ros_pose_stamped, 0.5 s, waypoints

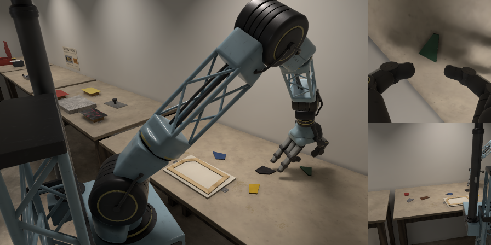R 817 42 62, 26 3 -96, -91 33 -24, 46, tips 0 -36 158, 30 125 157, 0 34 160, -30 124 157. Base. Camera -39 -551 641, 42 82 -40, 88 -47 -3
pose: {position: {x: 0.8173, y: 0.0415, z: 0.0622}, orientation: {x: -0.575, y: 0.807, z: -0.064, w: 0.116}}
gripper: {position: 0.0464}
thumb: {thumb_x: 0.0000, thumb_y: -0.0361, thumb_z: 0.1581}
index: {index_x: 0.0303, index_y: 0.1248, index_z: 0.1569}
middle: {middle_x: 0.0000, middle_y: 0.0335, middle_z: 0.1601}
ring: {ring_x: -0.0303, ring_y: 0.1244, ring_z: 0.1572}
base: {forward: 0.0000, left: 0.0000, turn_left: 0.000}

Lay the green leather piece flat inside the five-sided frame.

pose: {position: {x: 0.8374, y: 0.0435, z: 0.0083}, orientation: {x: -0.580, y: 0.814, z: 0.013, w: -0.007}}
gripper: {position: 0.0461}
thumb: {thumb_x: 0.0000, thumb_y: -0.0362, thumb_z: 0.1582}
index: {index_x: 0.0303, index_y: 0.1257, index_z: 0.1565}
middle: {middle_x: 0.0000, middle_y: 0.0336, middle_z: 0.1600}
ring: {ring_x: -0.0303, ring_y: 0.1248, ring_z: 0.1568}
base: {forward: -0.0001, left: 0.0000, turn_left: 0.000}
